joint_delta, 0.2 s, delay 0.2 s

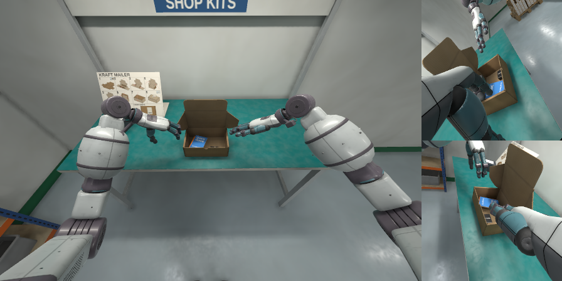R joints 53 46 -28 109 78 -83 -11, 622 -207 942, -24 6 -97, 59 81 -9, 35, tips 72 128 92, 38 177 119, 6 189 126. L joints 44 25 -3 106 65 -96 -55, 671 224 938, 17 -6 -98, -22 97 -9, 95, tips 22 0 153, 30 -116 154, 6 -116 154. Torso joints 492. Base. Head 0 48. Camera 187 0 1457, 67 0 -74, 0 -100 0

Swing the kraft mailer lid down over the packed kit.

R432546568478542605265499t500500500i500500500m500500500 L473526571475517489552501t500500500i500500500m500500500 B500500500 E500499
